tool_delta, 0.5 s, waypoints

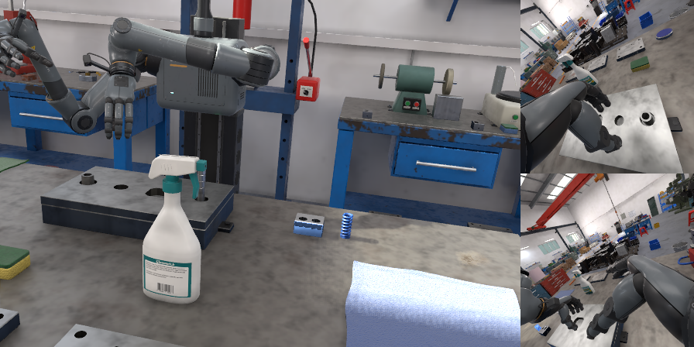R -571 162 1239, 88 40 -26, -23 -13 -96, 96, tips 17 -13 122, 29 106 123, 6 107 125, -18 107 121. L -347 303 1158, -5 100 -2, -27 1 96, 60, tips 17 -8 123, 27 -85 124, 6 -85 124, -16 -85 121. Camera 507, 2 32 95, 100 -7 0

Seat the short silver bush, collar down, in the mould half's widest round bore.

R499500499500500500500 L492502495500499500501t500500500i500500500m500501500r500500500
